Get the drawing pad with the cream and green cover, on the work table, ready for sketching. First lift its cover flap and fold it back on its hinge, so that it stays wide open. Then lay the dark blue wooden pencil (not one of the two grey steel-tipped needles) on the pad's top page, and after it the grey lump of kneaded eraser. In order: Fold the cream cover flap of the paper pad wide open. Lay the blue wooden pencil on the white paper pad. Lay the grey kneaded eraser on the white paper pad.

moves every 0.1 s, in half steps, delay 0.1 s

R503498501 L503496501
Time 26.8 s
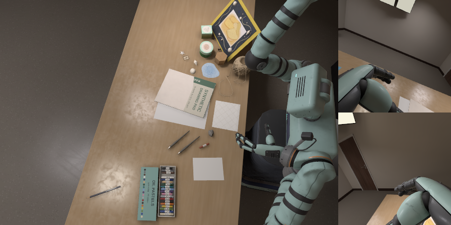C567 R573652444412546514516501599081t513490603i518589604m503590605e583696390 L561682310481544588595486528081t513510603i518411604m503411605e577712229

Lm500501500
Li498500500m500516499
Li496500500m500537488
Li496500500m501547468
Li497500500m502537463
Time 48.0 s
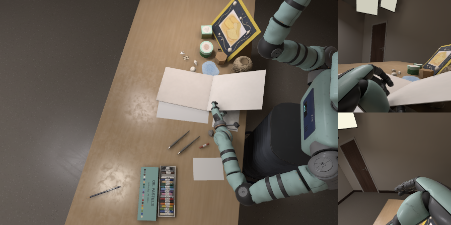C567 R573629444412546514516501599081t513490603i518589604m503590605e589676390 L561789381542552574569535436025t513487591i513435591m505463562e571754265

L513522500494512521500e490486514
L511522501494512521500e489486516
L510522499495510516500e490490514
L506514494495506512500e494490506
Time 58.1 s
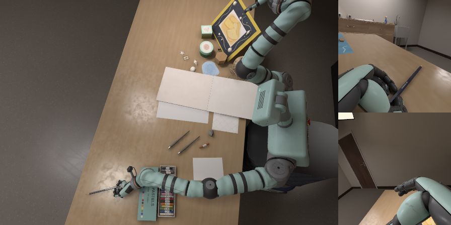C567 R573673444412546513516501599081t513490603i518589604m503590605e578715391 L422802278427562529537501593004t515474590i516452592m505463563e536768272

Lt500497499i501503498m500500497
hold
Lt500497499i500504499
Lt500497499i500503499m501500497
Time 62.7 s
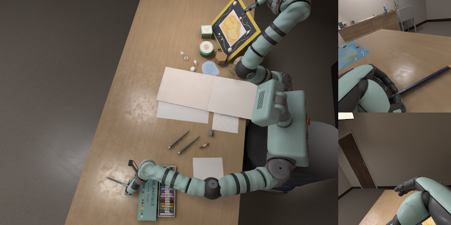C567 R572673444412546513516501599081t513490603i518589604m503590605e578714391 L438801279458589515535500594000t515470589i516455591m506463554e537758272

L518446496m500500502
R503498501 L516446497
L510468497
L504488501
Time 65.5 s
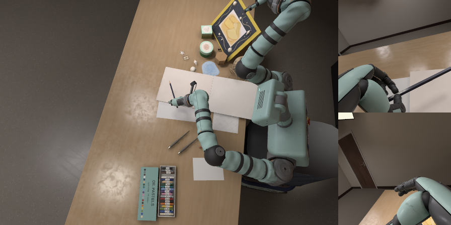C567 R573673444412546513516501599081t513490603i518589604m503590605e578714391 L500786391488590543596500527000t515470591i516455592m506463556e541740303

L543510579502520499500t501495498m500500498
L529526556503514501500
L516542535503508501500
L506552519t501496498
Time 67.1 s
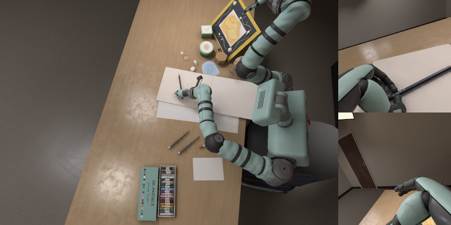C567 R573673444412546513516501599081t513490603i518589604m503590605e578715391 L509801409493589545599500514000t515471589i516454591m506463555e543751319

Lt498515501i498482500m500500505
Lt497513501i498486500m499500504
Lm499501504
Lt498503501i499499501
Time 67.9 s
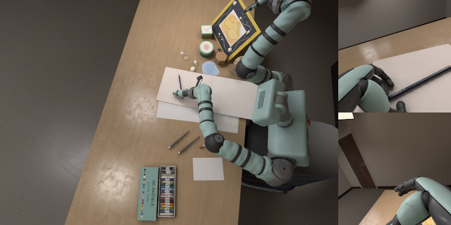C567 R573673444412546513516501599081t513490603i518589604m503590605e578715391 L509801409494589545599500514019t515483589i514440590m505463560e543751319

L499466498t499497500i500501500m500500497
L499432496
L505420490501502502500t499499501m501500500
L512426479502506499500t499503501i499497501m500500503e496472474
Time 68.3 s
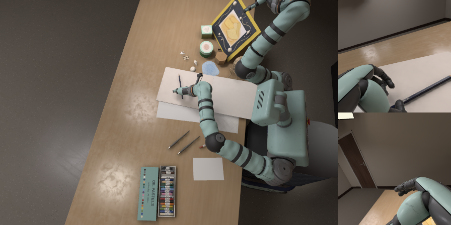C567 R572673445412546513516501599081t513490603i518589604m503590605e578715391 L508793409494589545599500514015t514480589i514441590m505463557e544747319

L518444458504514499500t499505501i499495502m500500505
L523464436508522498500t500503500i499496501m500500505
L532482410510530497500t500504500i500495500m500500503
L539498393511536494500i500497500
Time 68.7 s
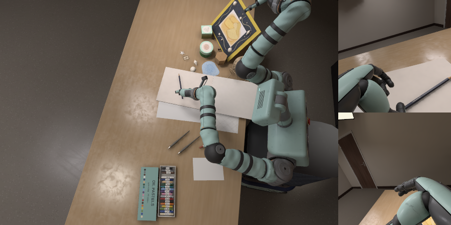C567 R573673445412546513516501599081t513490603i518589604m503590605e578714391 L513782399500587549600499501021t513484590i514437591m505463562e541741306

L544506385513538494500t500504500i500496500
L545508380513540494500
L545510380513542494500t499503500i499497500
L546510382512542492500t499503500
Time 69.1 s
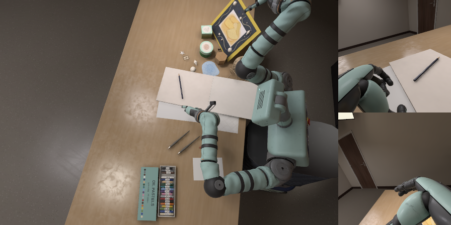C567 R573673444412546513516501599081t513490603i518589604m503590605e578714391 L523783374517582555596498473027t513488590i513433591m505463562e539746273

L546510382512542492500i499498500
L546510384513542494500t500502501i500498501
L548510383513542494500t501503502i500497502
L542508391511538494500
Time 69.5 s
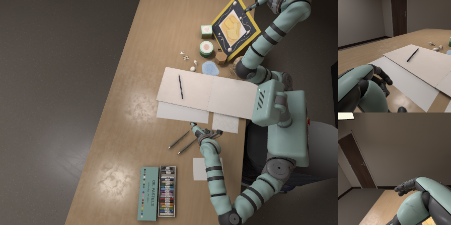C567 R573673444412546513516501599081t513490603i518589604m503590605e578714391 L534786348537576554583499445031t513491591i513431592m505463562e552752242

L525502435507524496500t500501501i500499501
L510498480503510497500
hold
hold
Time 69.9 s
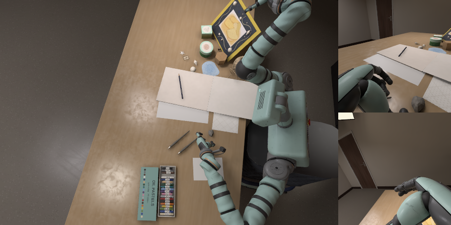C567 R573673444412546513516501599081t513490603i518589604m503590605e578715391 L539787336546572552575500433034t513492592i513429593m505463562e564753229

L503498501
hold
L501498502
L501500502
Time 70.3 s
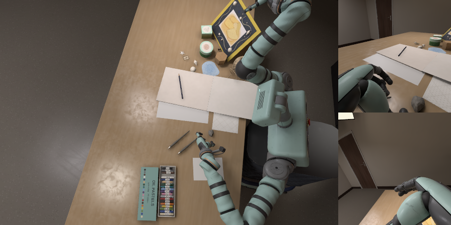C567 R573673444412546513516501599081t513490603i518589604m503590605e578714391 L539787336546572552574500433034t513492592i513429593m505463562e564753229

hold
hold
hold
L518516517500490500500i500501499
L534536533500480500500t500499499i500501500
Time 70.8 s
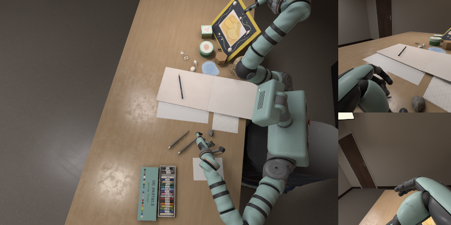C567 R573673444412546513516501599081t513490603i518589604m503590605e578715391 L539787336546572551574500433034t513492592i513429593m505463562e564753229

L540540538500478500500i500501499
L537538536500478500500
L526530527500486500500
L514520517
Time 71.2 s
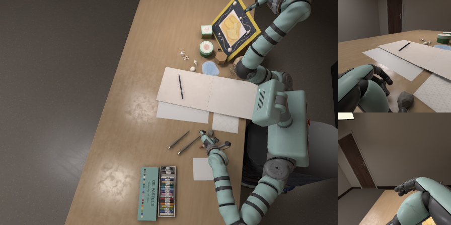C567 R573673444412546514516501599081t513490603i518589604m503590605e578715391 L546796344538572558584499445032t513491592i513430592m505463562e559756233

L510518511
L508516510
L504508507
L503502503
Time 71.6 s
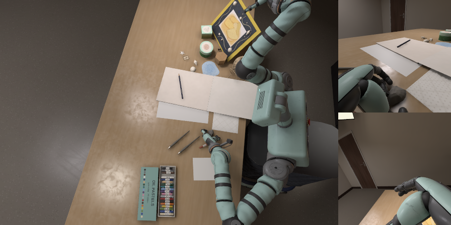C567 R573673444412546513516501599081t513490603i518589604m503590605e578715391 L548801347537572559585500447032t513491592i513430592m505463562e556760235

hold
Lt500498499i500502500
Lt501492499i501508500
Lt501489499i501512500
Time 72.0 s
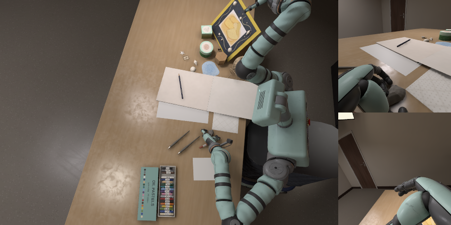C567 R573673444412546513516501599081t513490603i518589604m503590605e578715391 L548801347537572559585500447031t513490591i513431592m505463562e555761235

Lt501488500i501512500
Lt500499499i500501499
Lt500498499i500501498m500500498
Li500500499m500500497
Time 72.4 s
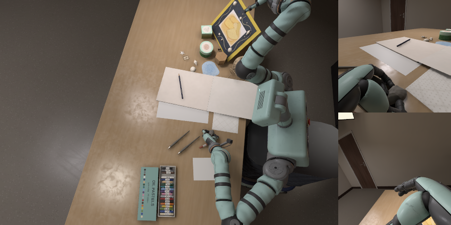C567 R573673444412546513516501599081t513490603i518589604m503590605e578715391 L548802347537572559585500447016t514481590i514440591m505463562e555761235

hold
Lt500499500i500503501m500500502
Li500501500
Lt500497500i500503500m500500501
Lt500496500i500503499m500500497
Lm500500497
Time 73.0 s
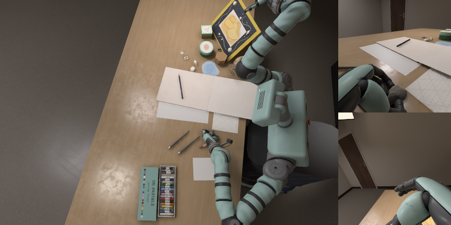C567 R573673444412546513516501599081t513490603i518589604m503590605e578715391 L548802347537572559585500447013t514479590i514443591m505463562e555761235

Li501503499m500500497
Lt500498499m500500497
hold
Lt501498499i500502500m500500497
Lt501499500
Li500501500m500500499
Lm500500501
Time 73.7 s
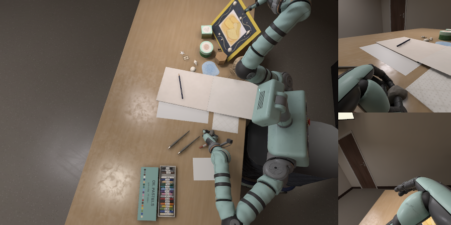C567 R573673444412546513516501599081t513490603i518589604m503590605e578715391 L548802347537572559585500447008t515475590i515446591m505463556e555761235

L503496501m500500502
L503494501m500500503
L501488502i500500501m500500503
L499480503t500500501
L499472504m500500502
L497454505
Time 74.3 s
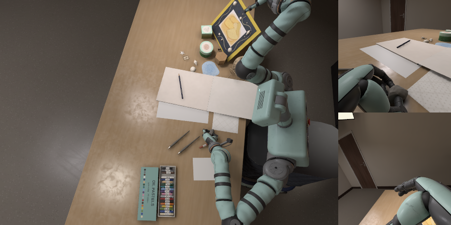C567 R573673444412546513516501599081t513490603i518589604m503590605e578715391 L547799347537572559585500447008t515475590i515445592m505463559e555759236

L496444506m500500502
L497460505
hold
hold
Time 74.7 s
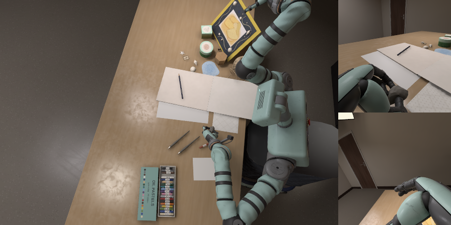C567 R573673444412546514516501599081t513490603i518589604m503590605e578715391 L546791348537572559585500447009t515476591i515445592m505464561e556755236

hold
L488494548500498500500e459508549
L475492597500496500500e426516596
L468492616501494502500e427518612
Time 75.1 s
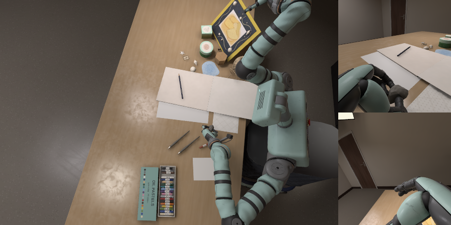C567 R573673443412546514516501599081t513490603i518589604m503590605e578714391 L545790352537572559585500447009t515476591i515446592m505464561e552756240

L468492616501494502500
L471490612501494502500
L471490610503492501500
L471490610503492501500
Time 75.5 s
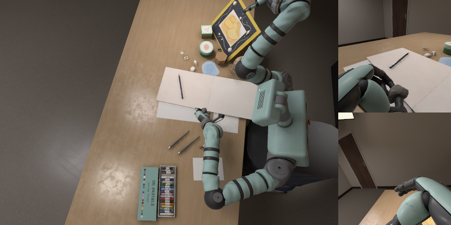C567 R573673444412546513516501599081t513490603i518589604m503590605e578714391 L537789377535572560587499450009t515476591i515446592m505464561e539758265

L471494606501494502500
L479508589501496502500
L488524565503496501500
L498540539503496501500
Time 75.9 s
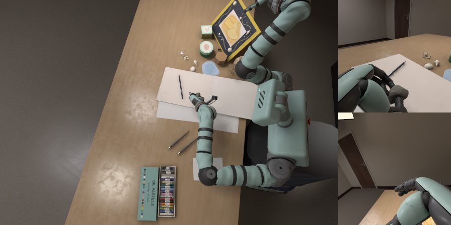C567 R573673444412546513516501599081t513490603i518589604m503590605e578714391 L531789399533572561588499453008t515476591i515446592m505464561e535760287

L506546519
L506532506
L503518501
L502510499
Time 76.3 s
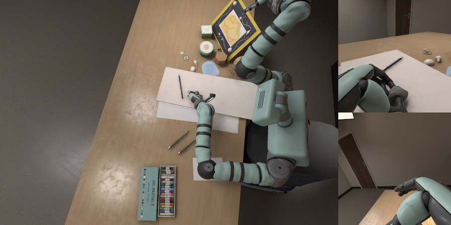C567 R573673444412546513516501599081t513490603i518589604m503590605e578714391 L530798405532572562589500455008t515476591i515446592m505464561e535766293

L502508499
L504504499t499503500i499497500m500500501
Lt498510501i498490500
Lt497512501i498487500
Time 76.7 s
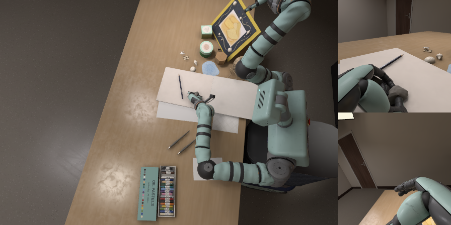C567 R573673444412546513516501599081t513490603i518589604m503590605e578714391 L530800405531572562589500455009t515476591i515445592m505464561e535767293

Lt499511500i499489499
Lt499508500
Lt499506499
L502498499t499505499i500499500
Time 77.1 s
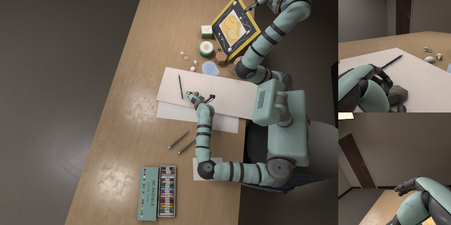C567 R573673444412546513516501599081t513490603i518589604m503590605e578714391 L530800405531572562589500455028t513488591i513432591m505464562e535767293

hold
L502498499
hold
Lt499500499
hold
L501494497t499501500i500499501
L497474490
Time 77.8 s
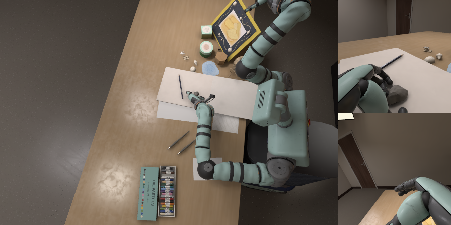C567 R573673444412546513516501599081t513490603i518589604m503590605e578714391 L530800405532572562589500455032t513492591i513431591m505464562e535767293

L494452483t500501501i500498502
L492444469t501500501
L488442456
L483444436
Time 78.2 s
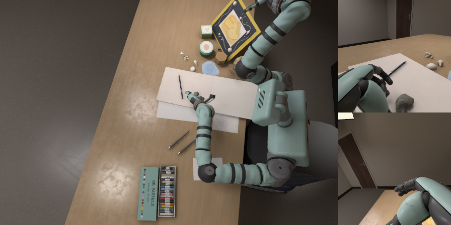C567 R573673444412546513516501599081t513490603i518589604m503590605e578714391 L528791400531572562589500455034t513493592i513429593m505464562e535762289

L482446420
L479446410
L480446406
L480448406
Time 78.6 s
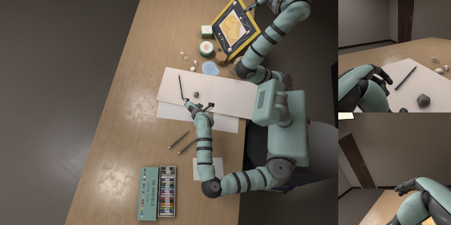C567 R573673444412546513516501599081t513490603i518589604m503590605e578714391 L524779382531572562589500455034t513493592i513429593m505464562e537755272

L478448406
L478448406
L482452411
L488468445
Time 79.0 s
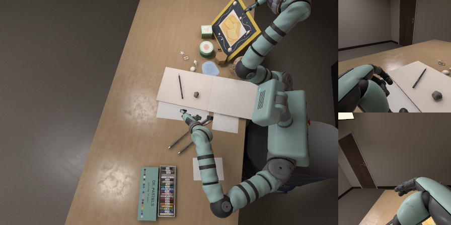C567 R573673444412546513516501599081t513490603i518589604m503590605e578714391 L519769361531572562589500455034t513493592i513429593m505464562e544751254

hold
L500496500
hold
hold
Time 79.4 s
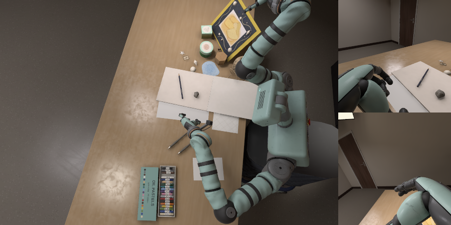C567 R573673444412546513516501599081t513490603i518589604m503590605e578714391 L518766357531572562589500455034t513493592i513429593m505464562e547750249

hold
hold
hold
hold
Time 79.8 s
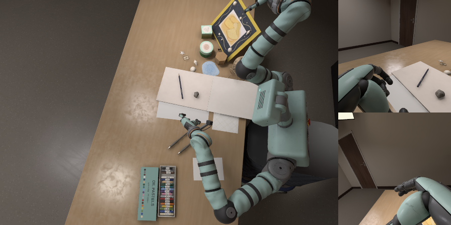C567 R573673444412546513516501599081t513490603i518589604m503590605e578714391 L518766357531572562589500455034t513493592i513429593m505464562e547750249

hold
hold
hold
hold
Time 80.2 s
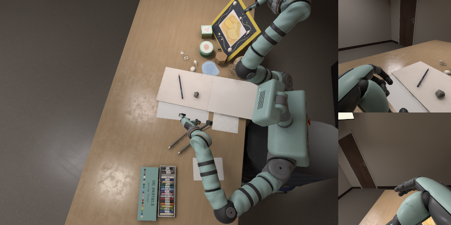C567 R573673444412546513516501599081t513490603i518589604m503590605e578714391 L518766357531572562589500455034t513493592i513429593m505464562e547750249

hold
hold
hold
hold
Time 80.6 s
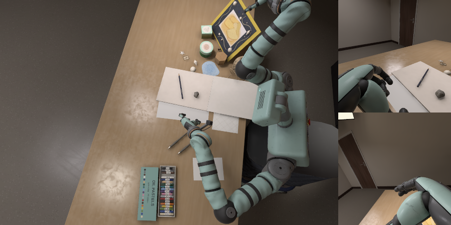C567 R573673444412546513516501599081t513490603i518589604m503590605e578714391 L518766357531572562589500455034t513493592i513429593m505464562e547750249

done
